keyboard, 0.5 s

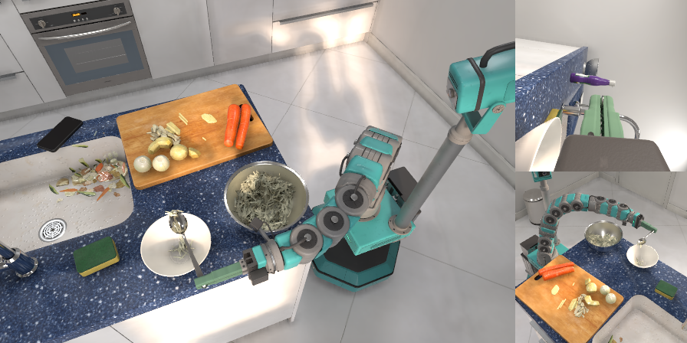R -118 697 251, -93 1 -36, 1 -100 -5, 1. Camera 1695, 0 79 61, 100 0 0

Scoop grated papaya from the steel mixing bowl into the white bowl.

> a15 r50 w26 k44 q2 l19 x1
